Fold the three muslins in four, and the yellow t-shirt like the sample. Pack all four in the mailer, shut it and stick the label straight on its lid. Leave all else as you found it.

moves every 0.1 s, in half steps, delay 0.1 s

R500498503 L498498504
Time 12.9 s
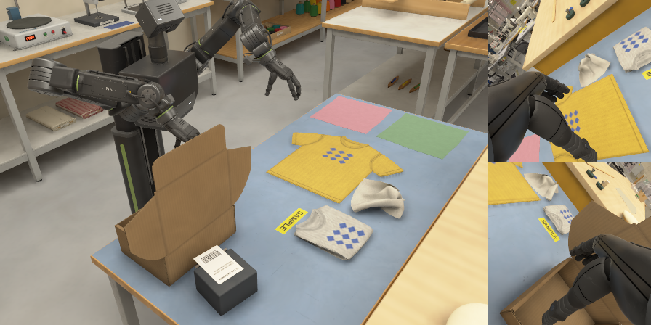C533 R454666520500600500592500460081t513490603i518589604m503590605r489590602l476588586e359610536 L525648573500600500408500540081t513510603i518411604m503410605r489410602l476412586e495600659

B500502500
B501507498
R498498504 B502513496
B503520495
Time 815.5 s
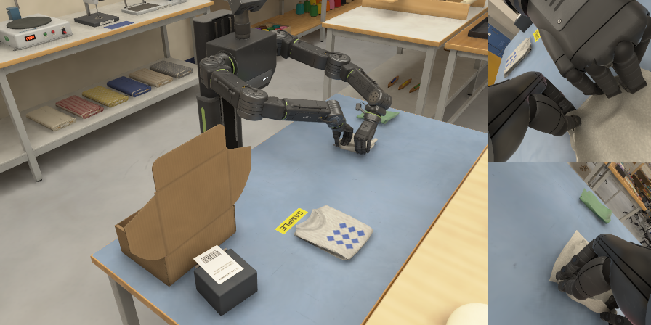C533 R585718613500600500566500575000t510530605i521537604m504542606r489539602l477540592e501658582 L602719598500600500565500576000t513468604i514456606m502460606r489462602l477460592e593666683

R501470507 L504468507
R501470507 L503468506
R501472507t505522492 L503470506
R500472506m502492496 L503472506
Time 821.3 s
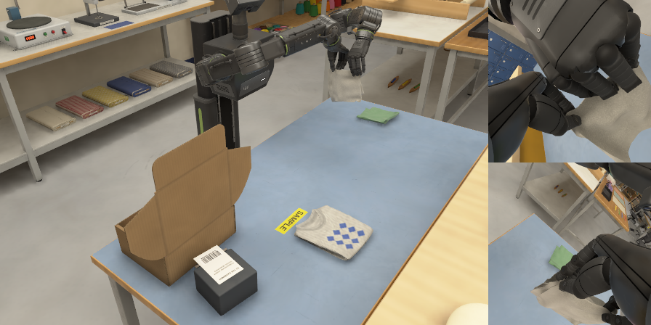C533 R579651638500600500566500575000t510531605i521537604m503542607r489539602l477540592e500621589 L595652623510599491565501576000t513468604i514456606m502460606r489462602l477460592e601628714

B492453499
B490446500
B489441500
B488437499
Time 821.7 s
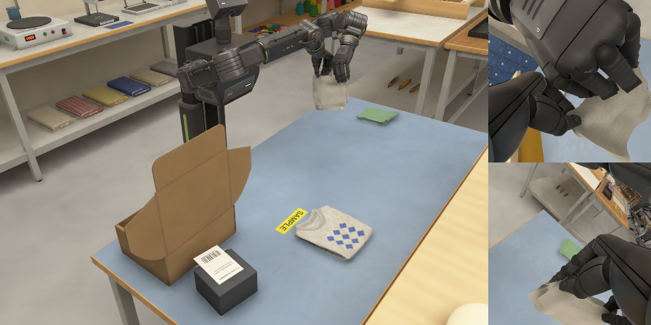C533 R561651624500600500566500575000t510531605i521537604m503542607r489539602l477540592e484621576 L577651608510599491565500576000t513468604i514456606m502460606r489462602l477460592e585628701

B488434499
B488433500
B488434500
B488437499
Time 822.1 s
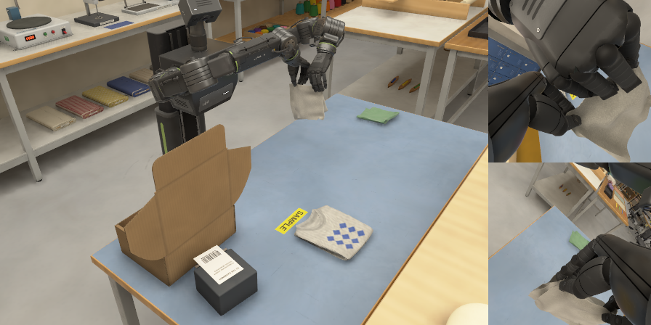C533 R538651605500600501566500575000t510531605i521537604m503542607r489539602l477540592e461621558 L554651590510599491565500576000t513468604i514456606m502460606r489462602l477460592e562628682

B488441499
B489446499
B491452500
B493459500
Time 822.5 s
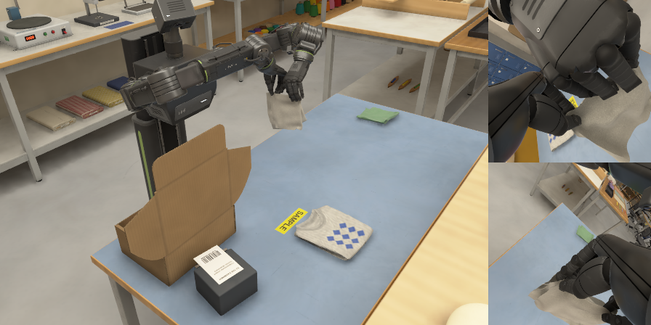C533 R517651589500600501566499575000t510531605i521537604m503542607r489539602l477540592e440621542 L533651573510599491565500576000t513468604i514456606m502460606r489462602l477460592e541628666

B494468500
R501500504 B496478499
B498488499
B499494500
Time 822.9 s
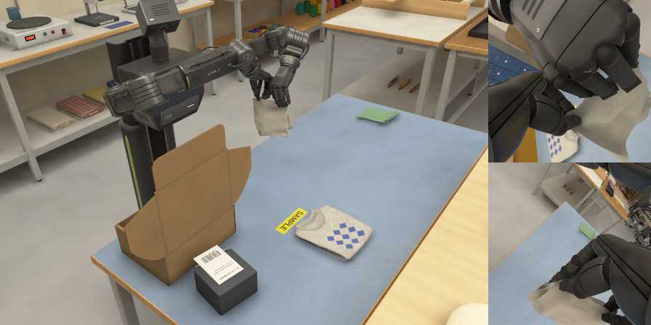C533 R508651580500600501566499575000t510531605i521537604m503542607r489539602l477540592e428621532 L523651565510599491565500576000t513468604i514456606m502460606r489462602l477460592e530628656

B500492501
B500483500
B500471500
B500461500
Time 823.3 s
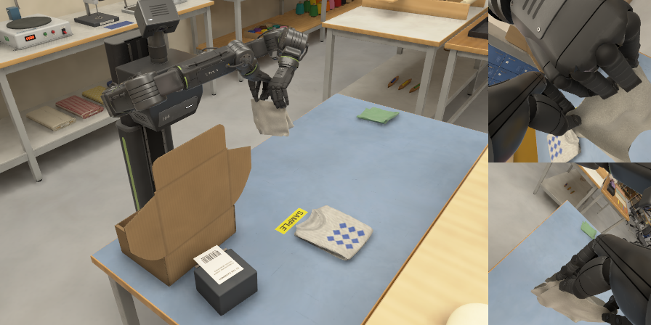C533 R505651578499600500566500575000t510531605i521537604m503542607r489539602l477540592e425621529 L521652562510599491565501576000t513468604i514456606m502460606r489462602l477460592e526628653

B500453500
B500446500
B500441501
B500437501
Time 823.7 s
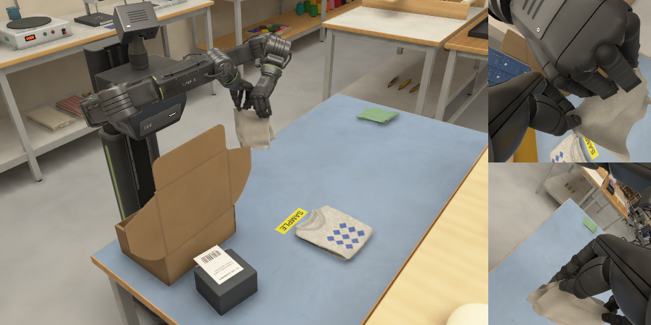C533 R490651560500600501566500575000t510531605i521537604m503542607r489539602l477540592e411621514 L506651545510599491565500576000t513468604i514456606m502460606r489462602l477460592e513628638

B500434500
B500433500
B500434500
B500436500
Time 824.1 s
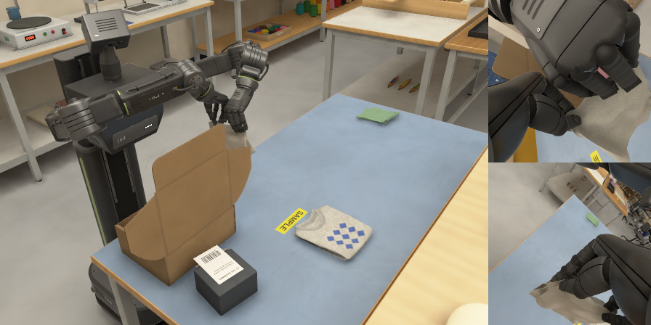C533 R471651538500600501566500575000t510531605i521537604m503542607r489539602l477540592e393621492 L487651523510599491565500576000t513468604i514456606m502460606r489462602l477460592e494628617

B500440500
B500446500
B500454500
B500462500
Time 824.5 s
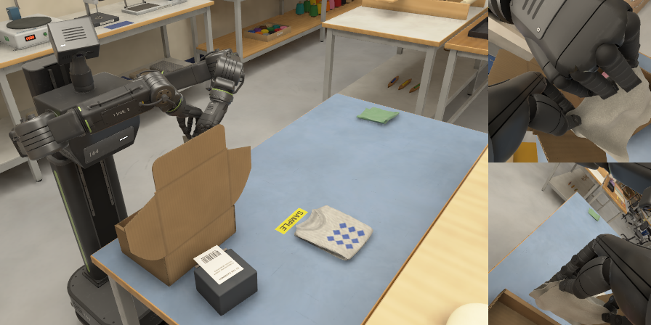C533 R455651521500600501566499575000t510531605i521537604m503542607r489539602l477540592e376621472 L471651506510599491565500576000t513468604i514456606m502460606r489462602l477460592e477628597

B500471500
B500481500
B500491500
hold
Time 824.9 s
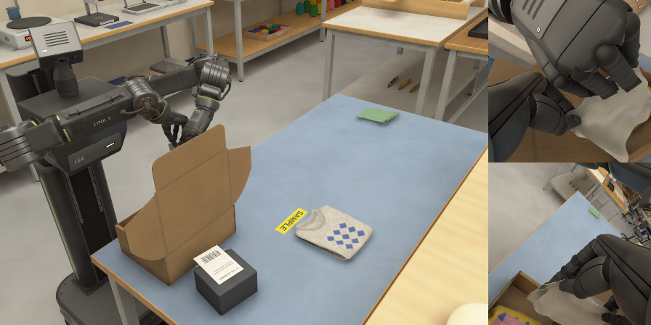C533 R446651510500600501566499575000t510531605i521537604m503542607r489539602l477540592e367621462 L462651495510599491565500576000t513468604i514456606m502460606r489462602l477460592e469628587

hold
hold
hold
hold
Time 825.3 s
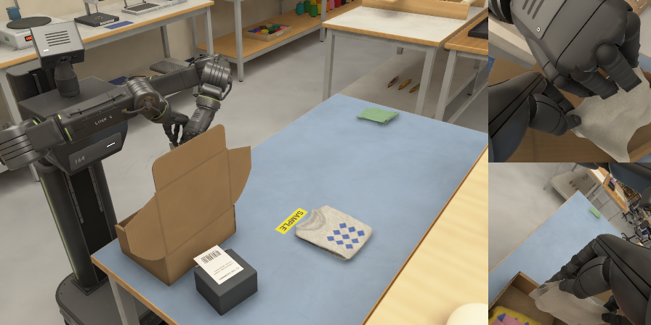C533 R447651511500600500566500575000t510531605i521537604m503542607r489539602l477540592e367621462 L463651496510599491565500576000t513468604i514456606m502460606r489462602l477460592e468628586

hold
hold
hold
hold
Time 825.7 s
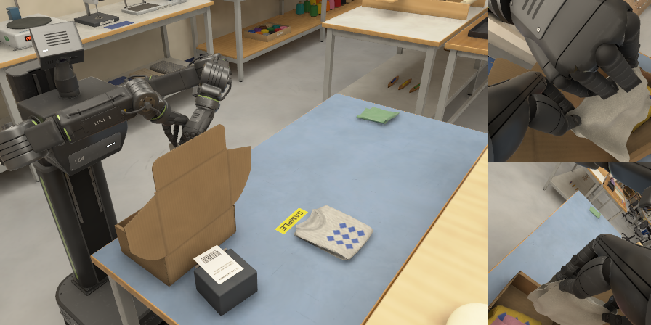C533 R447651511500600501566500575000t510531605i521537604m503542607r489539602l477540592e367621462 L463651496510599491565500576000t513468604i514456606m502460606r489462602l477460592e468628586

hold
hold
hold
hold
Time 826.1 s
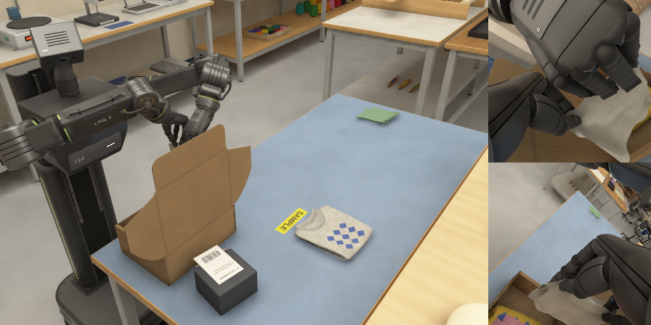C533 R447651511500600501566500575000t510531605i521537604m503542607r489539602l477540592e367621462 L463651496510599491565500576000t513468604i514456606m502460606r489462602l477460592e468628586

hold
hold
hold
hold
